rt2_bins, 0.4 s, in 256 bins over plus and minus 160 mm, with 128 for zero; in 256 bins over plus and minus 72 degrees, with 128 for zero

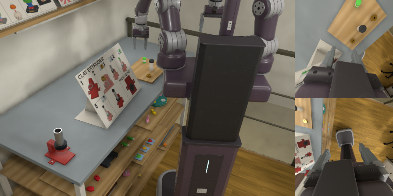R 350 -23 390, 0 0 -100, 0 -100 0, 94. L 479 353 216, 7 2 -100, 7 -100 -2, 53. Base. Camera -1042 259 909, 82 2 -57, 5 -100 3

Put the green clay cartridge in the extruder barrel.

0 128 128 128 128 128 128 0 193 118 89 129 119 133 102 128 128 128
